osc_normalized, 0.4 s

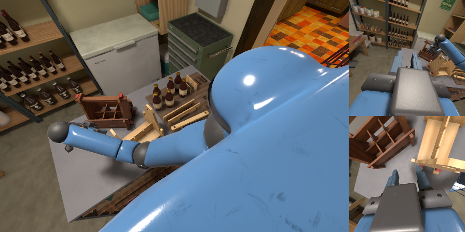R 587 -24 211, 24 -41 -88, -93 -36 -8, 48. L 270 403 445, 96 -24 -13, -24 -97 5, 26. Base. Camera 79 -50 878, 37 -39 -84, -72 -69 0

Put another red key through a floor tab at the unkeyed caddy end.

[-0.064, -0.402, 0.304, -0.035, -0.045, 0.382, -0.02, 0.000, 0.000, 0.000, 0.000, 0.000, 0.000, 0.44, 0.000, 0.000, 0.000]
